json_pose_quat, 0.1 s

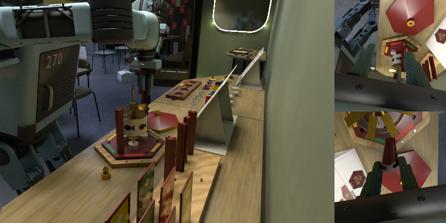R 377 62 202, 0 -1 -100, -96 29 -1, 28. L 357 353 320, -13 -40 -91, 95 -32 1, 50. Base. Camera 533 -796 468, -7 93 -37, 99 9 4
{"right": {"position": [0.377, 0.062, 0.202], "rotation": [0.002, 0.595, -0.804, 0.004], "gripper": 0.028}, "left": {"position": [0.357, 0.353, 0.320], "rotation": [0.129, 0.795, 0.567, -0.173], "gripper": 0.050}, "base": [0.000, 0.000, 0.000]}

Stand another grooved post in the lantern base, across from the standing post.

{"right": {"position": [0.377, 0.062, 0.196], "gripper": 0.000}}
